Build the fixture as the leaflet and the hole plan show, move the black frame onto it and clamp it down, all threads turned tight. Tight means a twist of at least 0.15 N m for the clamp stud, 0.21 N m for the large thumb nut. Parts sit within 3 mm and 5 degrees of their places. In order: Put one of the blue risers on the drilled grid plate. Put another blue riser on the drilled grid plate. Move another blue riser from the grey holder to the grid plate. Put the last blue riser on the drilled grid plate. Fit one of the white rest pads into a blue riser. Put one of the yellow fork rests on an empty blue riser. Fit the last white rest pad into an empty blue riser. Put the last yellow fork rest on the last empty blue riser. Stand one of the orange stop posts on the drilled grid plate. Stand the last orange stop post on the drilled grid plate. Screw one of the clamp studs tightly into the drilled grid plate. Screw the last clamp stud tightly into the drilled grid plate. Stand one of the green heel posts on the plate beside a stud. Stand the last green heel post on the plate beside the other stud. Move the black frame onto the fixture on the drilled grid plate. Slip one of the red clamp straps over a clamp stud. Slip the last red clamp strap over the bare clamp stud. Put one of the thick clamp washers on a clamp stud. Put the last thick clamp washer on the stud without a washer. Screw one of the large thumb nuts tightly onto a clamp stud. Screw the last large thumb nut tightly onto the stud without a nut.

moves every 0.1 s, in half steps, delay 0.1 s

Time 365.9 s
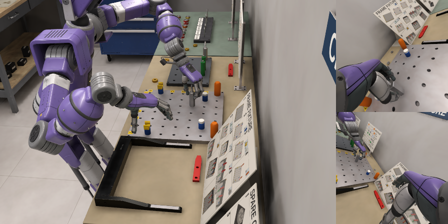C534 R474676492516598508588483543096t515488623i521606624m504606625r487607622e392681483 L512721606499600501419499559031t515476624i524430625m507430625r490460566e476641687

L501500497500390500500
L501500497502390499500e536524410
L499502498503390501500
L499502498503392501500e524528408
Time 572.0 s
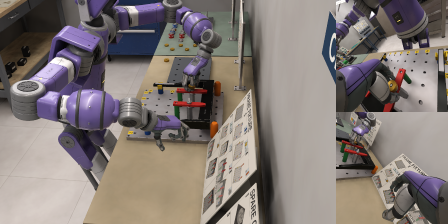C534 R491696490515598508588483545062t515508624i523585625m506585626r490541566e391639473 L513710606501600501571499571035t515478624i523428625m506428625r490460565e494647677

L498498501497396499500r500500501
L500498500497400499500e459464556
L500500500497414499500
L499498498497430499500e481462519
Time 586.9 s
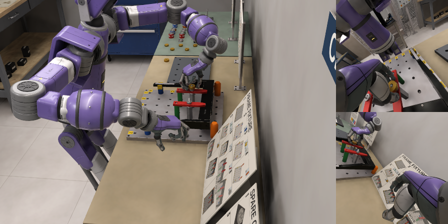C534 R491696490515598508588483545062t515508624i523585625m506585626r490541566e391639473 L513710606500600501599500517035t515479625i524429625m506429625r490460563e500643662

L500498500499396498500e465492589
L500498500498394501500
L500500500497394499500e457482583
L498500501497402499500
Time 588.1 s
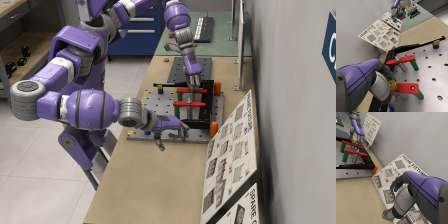C534 R490696490516598508588483545062t515508624i523585625m506585626r490541566e391639473 L512710606500600501458499591035t515479625i524429625m506429625r490460566e483628692

L503500501500436500500e500564512
L503500501499420498500
L502500499499404498500
L501500497502396499500e551522434
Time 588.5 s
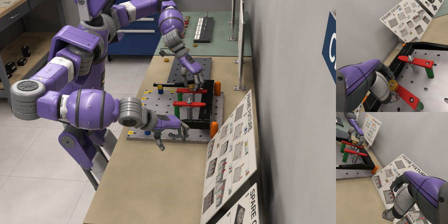C534 R490696490515598508588483545062t515508624i523585625m506585626r490541566e391639473 L512710607499600500417500555035t515479625i524429625m506429625r490460566e484640694

L501500497502394499500
L501500497502396499500e553508402
L499500498502394499500e547504394
L499500498503394501500e538488394
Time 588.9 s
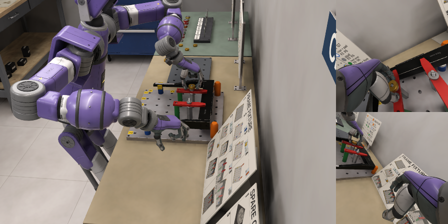C534 R491696490515598508588483545062t515508624i523585625m506585626r490541566e391639473 L513710606500600499402500479035t515479625i524429625m506429625r490460566e494645678

L497502499504402502500e528466403
L500498500504438500500e514464435
L500498500503478501500
hold
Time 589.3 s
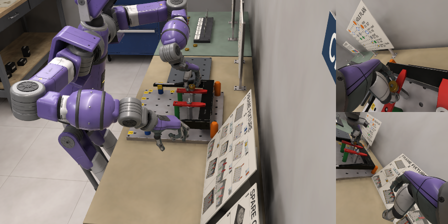C534 R491696490515598508588483545062t515508624i523585625m506585626r490541566e391639473 L512710606500600500429500430035t515479625i524429625m506429625r490460566e500640659

hold
Lt500496500i500503500m500503500
Lt500494500i500505500m500505500
Li500505500
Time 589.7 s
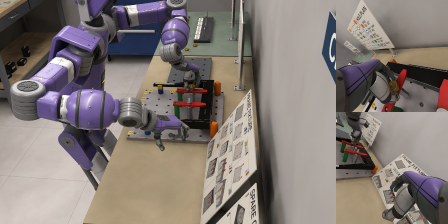C534 R490696490515598508588483545062t515508624i523585625m506585626r490541566e391639473 L512710606500600500429500430032t515477625i524430625m506430625r490460566e500640659

L501500502500502500500t500495500i500505500m500505500
L500500500500506500500t500500499i500501500m500505500
L500500500500518500500m500505500
L500502500500552500500t500492498i499504499m500503499
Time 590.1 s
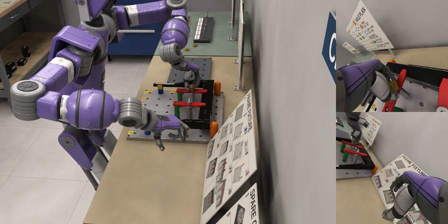C534 R490696490515598508588483545062t515508624i523585625m506585626r490541566e391639473 L512710606500600500426500433026t515474625i524433626m506435626r490460566e500640659

L500502500500584500500t501480495i499510497m500507496r500500497e482476563
L498500501500602500500t502473492i498513496m500510495
L498500501500602500500t502472490i498514495m500512494r500500497e463480593
L500500500498604501500t502470489i498516495m500514494r500500497
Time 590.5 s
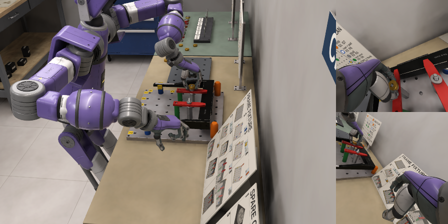C534 R490696490515598508588483545062t515508624i523585625m506585626r490541566e391639473 L512710606500600501401500490022t516472624i524434625m506435625r490460563e496636671

L500500500498604501500t502469488m500515494e449486590
L498500501498604501500t503469488m500515493r500500497
L498500501498600501500i497516495r500499497e461470547
L498500501498578501500
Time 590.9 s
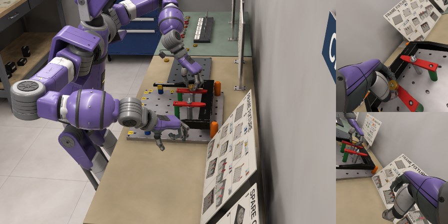C534 R491696490515598508588483545062t515508624i523585625m506585626r490541566e391639473 L512710606500600501421499562021t515471624i525435625m506435625r490459560e486632689

L498500501498554501500r500499497
L497500499498540501500
L497500499499538503500e505454474
L498500501501536502500r500499499
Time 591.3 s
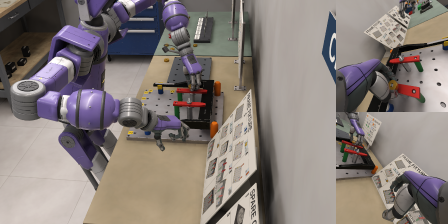C534 R491696490515598508588483545062t515508624i523585625m506585626r490541566e391639473 L512710606500600500453500588022t514471624i525435625m507434625r490458557e483625690

L500500500500536500500e505488485
L500500500500538500500
L500500500500540500500e500564531
L498500501500542500500
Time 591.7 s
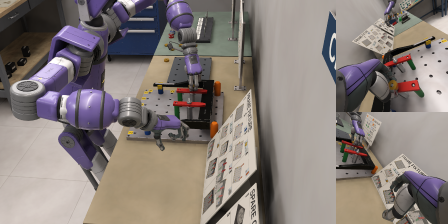C534 R490696490515598508588483545062t515508624i523585625m506585626r490541566e391639473 L513710606500600500480500598022t514471624i525435625m507435625r490457556e484623688

L498498501500542500500e504564514
L498500501500556500500t505470488i496517494e511564498
L498500501500580500500
L498500501500598500500
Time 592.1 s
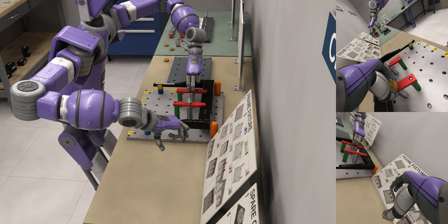C534 R491696490516598508588483545062t515508624i523585625m506585626r490541566e391639473 L513710606500600500519500598022t515471624i524435625m507434625r490457556e486638691

L498500501500604500500
L498500501502606499500e544512419
L498500501502604499500
L498498501503604501500e535500411
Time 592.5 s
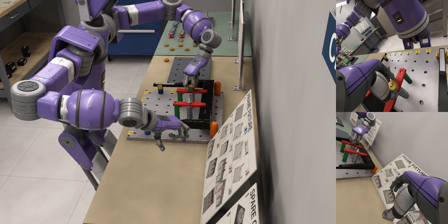C534 R491696490515599508588483545062t515508624i523585625m506585626r490541566e391639473 L513710606500600499583500556022t515471624i524435625m506435625r490457556e494644678

L498498501503602501500e526490412
L499500503502602499500e518484419
L499498503502606499500
L499498503503582498500
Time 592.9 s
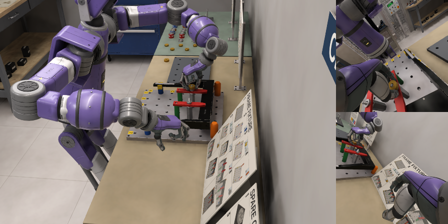C534 R491696490515598508588483545062t515508624i523585625m506585626r490541566e391639473 L513710606499600499598500482022t516472624i524435625m506435625r490457556e500644659

L499498503503540498500
hold
hold
hold
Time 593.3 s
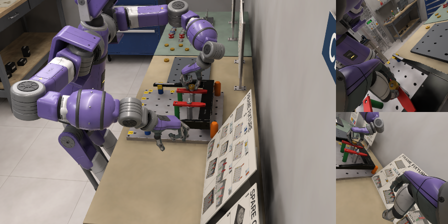C534 R491696490515598508588483545062t515508624i523585625m506585626r490541566e391639473 L513710606499600500589500455022t517472624i524435625m506436625r490457556e501643652

L500500504t501484495i499508497m499507497
Lt500501500i500501500m500501500
Li500499500m500499500
Lt500501500i500498500m501498500
L501502502499496498500t500501500i500497500m500497500e501492502
L503502501500486500500t501501500i500497500m500497500
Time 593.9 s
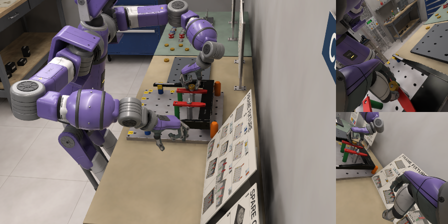C534 R490696490515598508588483545062t515508624i523585625m506585626r490541566e391639473 L512710606500600500590500456027t516475625i524433625m506434625r490457556e501643653

L501500502500450500500t500505500i500495500m500494500r500501504
L500500500499414498500t499504500i500497500m500496500r500501505e491506555
L499500503500398500500t499502500r500501505
L501500502500396500500r500501505e481500580
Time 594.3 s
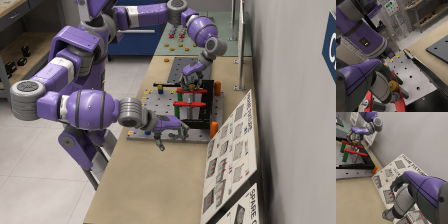C534 R491696490516598508588483545062t515508624i523585625m506585626r490541566e391639473 L513710606501600500600499499036t516479625i524429625m506429625r490458560e500643659

L500502500500394500500r500501505
L500498500498392501500e465492592
L501498502497396499500
L499500503499396498500e456480578
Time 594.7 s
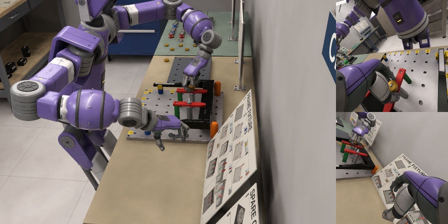C534 R491696490516598508588483545062t515508624i523585625m506585626r490541566e391639473 L513710606500600501571499571035t516478625i524429625m506428625r490460565e495643676

L498500501499400498500
L499498498497404499500e463462551
L499500498497420499500
L499498498497438499500
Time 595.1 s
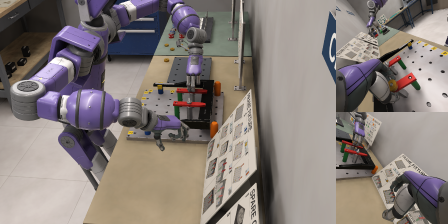C534 R490696490515599508588483545062t515508624i523585625m506585626r490541566e391639473 L513711607500600501506499600035t516478625i524429625m506428625r490459566e486637690

L500498500497446499500
L498500501500448500500e493470500
L496500500501446502500e494502506
L497500499500442500500
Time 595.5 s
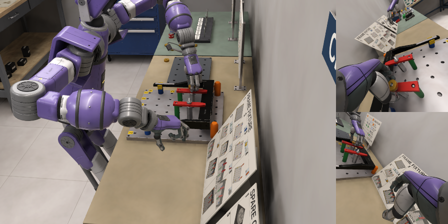C534 R490696490515598508588483545062t515508624i523585625m506585626r490541566e391639473 L512711606500600501465499594035t516478625i524429625m506428625r490459566e484629692

L502498499499438498500
L502498499500432500500
L502500499500416500500
L501500497499398498500e539526453
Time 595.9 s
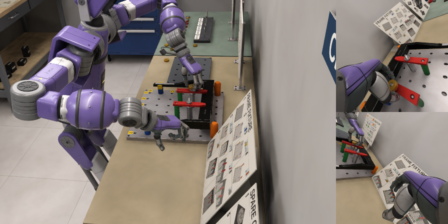C534 R490696490515598508588483545062t515508624i523585625m506585626r490541566e391639473 L512711607499600501425499566035t516478625i524429625m506428625r490459566e484635693

L502498496499394498500
L501500497502394499500e554514408
L500502500502396499500
L500500500502394499500e542520399
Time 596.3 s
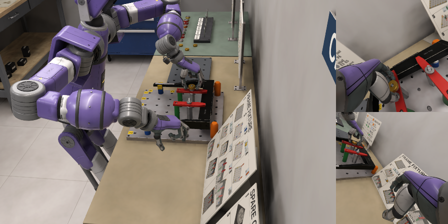C534 R490696490515598508588483545062t515508624i523585625m506585626r490541566e391639473 L513710606500600499400500493035t516478625i524429625m506428625r490459566e493640680

L499502498503396501500e533498400
L499500498503412501500e522474409
L499498498503452501500
hold
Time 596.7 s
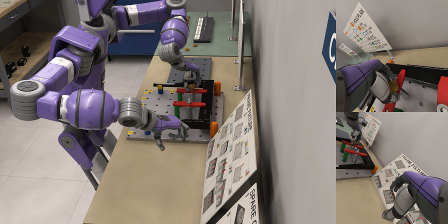C534 R491696490515599508588483545062t515508624i523585625m506585626r490541566e391639473 L513710606501600499427500432035t516478625i524429625m506428625r490459566e500640661

L499500503501498502500
hold
Lt499495500i500505500m500504500
Lt499494500m500505500
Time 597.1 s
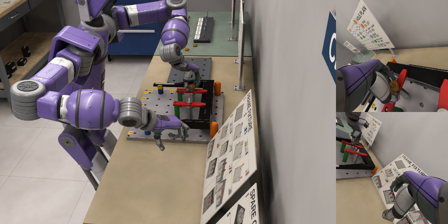C534 R490696490515598508588483545062t515508624i523585625m506585626r490541566e391639473 L512710606500600500429500430035t516478625i524429625m506429625r490459566e500639659

Li500505500m500505500
Li500505500m500505500
L500500500500502500500t500500499i500501500m500505500
L500500500500508500500m500505500
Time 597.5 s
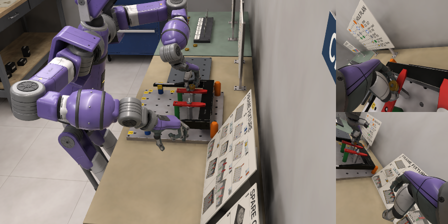C534 R490696490515598508588483545062t515508624i523585625m506585626r490541566e391639473 L512710606500600500428500430026t515475625i524434626m506434625r490459566e500639659

L500500500500526500500t501488497i499506498m500504498e495486515
L500500500500562500500t502476494i498512497m500508496r500500497
L500500500500592500500t502474492i498512496m500509495e479474569
L500500500498604501500t502475492i498513496m500510495r500500497
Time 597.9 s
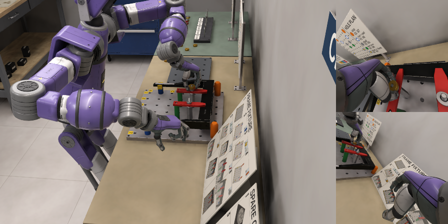C534 R490696490515598508588483545062t515508624i523585625m506585626r490541566e391639473 L512711606500600500409500458023t515473624i524435625m506436625r490459564e499637663

L500500500498604501500t503472490i498515495m499512495r500500497e460482592
L500500500500604500500t503470488i498516494m499513494
L498500501500604500500t503468487i498517494m499514494r500500497e451486584
L498500501498604501500t503469488r500499497
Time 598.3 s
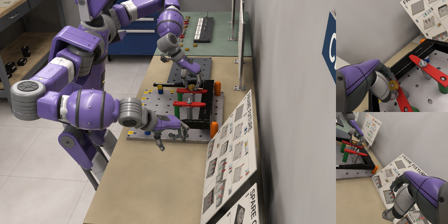C534 R490696490515598508588483545062t515508624i523585625m506585626r490541566e391639473 L513711606500600501406499534022t515471624i524434625m506436625r490459561e491633682

L498500501498592501500e466468537
L498498501498564501500
L500500500498540501500r500499498
L497500499498530501500
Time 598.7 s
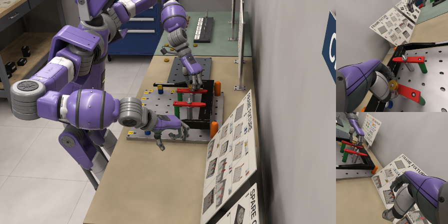C534 R491696490515598508588483545062t515508624i523585625m506585626r490541566e391639473 L513711606501600501441500581021t515471624i525435625m505435625r490458558e484627690

L497500499499530503500
L497500499499532503500
L498500501500530500500e507458465
L500500500502532499500e505500492
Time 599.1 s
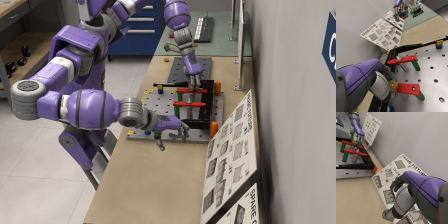C534 R491696490515599508588483545062t515508624i523585625m506585626r490541566e391639473 L513711606500600500462500592021t514471624i525435625m505435625r490458556e484619686

L500500500500536500500
L500498500500538500500
L500500500500538500500e500572531
L498500501500540500500
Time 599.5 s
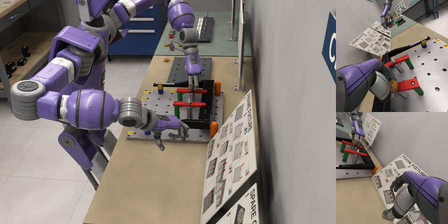C534 R491696490515598508588483545062t515508624i523585625m506585626r490541566e391640473 L513711606500600500487500599021t514471624i525435625m505435625r490458556e485625689

L498500501500546500500e508556502
L498500501501572502500
L499500503501594502500
L500500500500604500500t505471488i496518494m500516493r500499499e542528434
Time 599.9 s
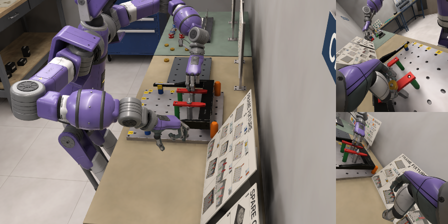C534 R491696490515598508588483545062t515508624i523585625m506585626r490541566e391639473 L513711606500600500532500595021t514471624i525435625m505435625r490458556e487638689

L498500501500604500500
L498500501500606500500e541510414
L498500501502606499500
L498498501502604499500e527498413
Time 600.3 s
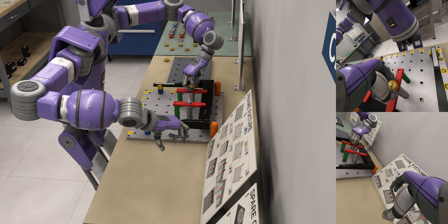C534 R491696490515599508588483545062t515508624i523585625m506585626r490541566e391639473 L513711606500600499590501544021t515471624i524435625m505436625r490457555e496644674

L499498503502606499500e522486414
L499498503502604499500
L499498503502592499500e509486438
L501498502502552499500
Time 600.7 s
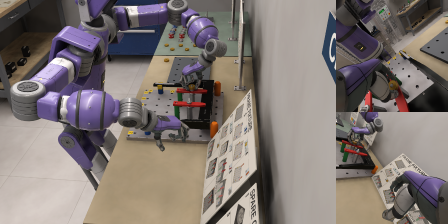C534 R491696490515599508588483545062t515508624i523585625m506585626r490541566e391640473 L513711606499600499595500469021t515472624i524435625m505436625r490457555e501643656

L501498502502518499500
Lt502469488m501514494
hold
Lt501479493i498512496m501509496
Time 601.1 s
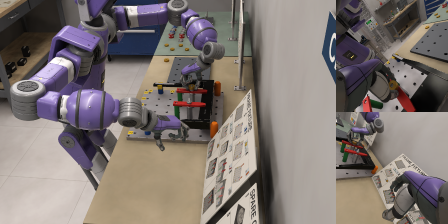C534 R491696490515598508588483545062t515508624i523585625m506585626r490541566e391639473 L513711606499600500589500455021t515472624i524435625m505436625r490457555e501641652

Lt501495499i499503499m499503499
L501500502t501501500i500499500m499500500
Lt501501500i500498500m499499500
L501500502500496500500t501501500i500498500m500498500
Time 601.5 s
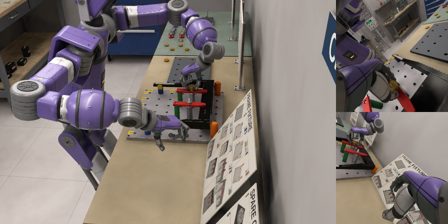C534 R490696490515598508588483545062t515508624i523585625m506585626r490541566e391639473 L513711606500600500589500455025t515474624i524434626m505435625r490457555e501641652

L501500502500494500500t501502500i500498500m500498500
L500500500500480500500t500505500i500495500m500495500r500501502
L500500500500444500500i500496500m501494499r500501505
L500500500500412500500t500503500m501496500r500501505e491504557
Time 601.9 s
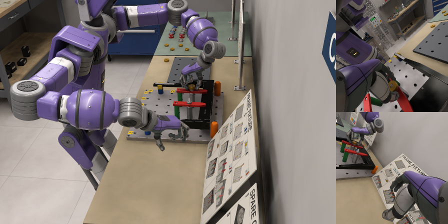C534 R490696490515598508588483545062t515508624i523585625m506585626r490541566e391639473 L513711606500600500595500467032t515477624i524430626m505431626r490457556e501642653

L499500503499398498500t500501500r500501505
L499500503500394500500t500499500m501500500r500501505e480498585
L500500500498396501500r500501505
L500498500500396500500r500501504e464490587
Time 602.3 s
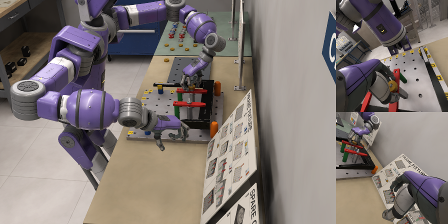C534 R490696490515598508588483545062t515508624i523585625m506585626r490541566e391639473 L513711606500600501591500541036t515479624i524428626m506428625r490459563e498642668

L500498500499394498500
L500500500497396499500e456476578
L498500501497402499500
L497498499499406498500
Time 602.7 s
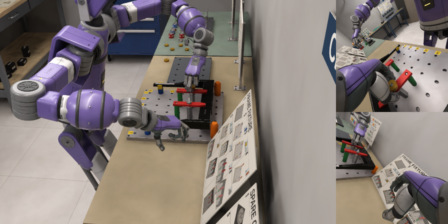C534 R490696490515599508588483545062t515508624i523585625m506585626r490541566e391639473 L513711606500600501536499593035t515478624i524428626m506428625r490460566e490639685

L499498498497424499500e476450522
L499498498497444499500
L499498498500456500500
L498500501500458500500e496454486
